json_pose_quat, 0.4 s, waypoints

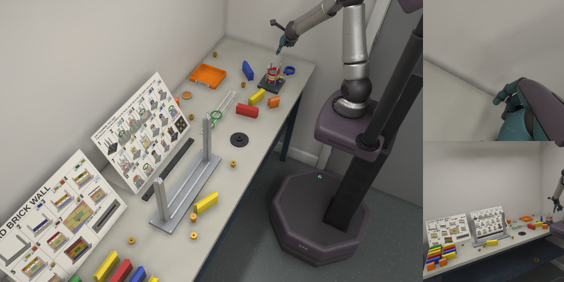R 495 -309 126, 28 2 -96, 9 -100 0, 41, tips 15 8 124, 15 85 125, 7 43 74, -10 40 66, -21 40 59. Base. Camera -4 1250 1258, 33 -56 -76, -86 -51 0
{"arm": {"position": [0.495, -0.309, 0.126], "rotation": [0.005, -0.989, -0.043, -0.143], "gripper": 0.041, "thumb": [0.015, 0.008, 0.124], "index": [0.015, 0.085, 0.125], "middle": [0.007, 0.043, 0.074], "ring": [-0.010, 0.040, 0.066], "little": [-0.021, 0.040, 0.059]}, "base": [0.000, 0.000, 0.000]}

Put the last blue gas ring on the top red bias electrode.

{"arm": {"position": [0.449, -0.314, 0.106], "rotation": [0.060, -0.938, -0.284, -0.189], "index": [0.015, 0.086, 0.125], "little": [-0.022, 0.040, 0.058]}}
